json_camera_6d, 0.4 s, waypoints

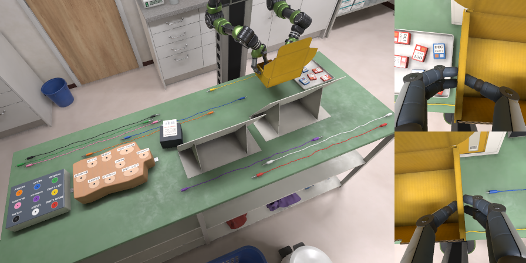R 380 -362 1366, 23 84 49, -93 34 -14, 4, tips 0 -10 145, 12 12 146, -12 12 146. L 587 -421 1405, 23 84 49, -93 33 -14, 5, tips 0 11 128, 12 -10 130, -12 -10 130. Base. Camera 1078, -9 -58 -81
{"right": {"position": [0.380, -0.362, 1.366], "rotation": [0.287, 0.427, -0.858, -0.930, 0.339, -0.142], "gripper": 0.004, "thumb": [0.000, -0.010, 0.145], "index": [0.012, 0.012, 0.146], "middle": [-0.012, 0.012, 0.146]}, "left": {"position": [0.587, -0.421, 1.405], "rotation": [0.283, 0.425, -0.860, -0.932, 0.334, -0.141], "gripper": 0.005, "thumb": [0.000, 0.011, 0.128], "index": [0.012, -0.010, 0.130], "middle": [-0.012, -0.010, 0.130]}, "base": [0.000, 0.000, 0.000]}

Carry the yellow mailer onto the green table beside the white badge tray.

{"right": {"position": [0.372, -0.316, 1.427], "rotation": [0.284, 0.425, -0.859, -0.930, 0.340, -0.139], "gripper": 0.000, "thumb": [0.000, 0.003, 0.140], "index": [0.012, -0.001, 0.140], "middle": [-0.012, -0.002, 0.141]}, "left": {"position": [0.578, -0.375, 1.466], "rotation": [0.282, 0.424, -0.861, -0.932, 0.335, -0.140], "gripper": 0.000, "thumb": [0.000, 0.004, 0.125], "index": [0.012, -0.003, 0.126], "middle": [-0.012, -0.004, 0.126]}, "base": [0.000, 0.000, 0.000]}
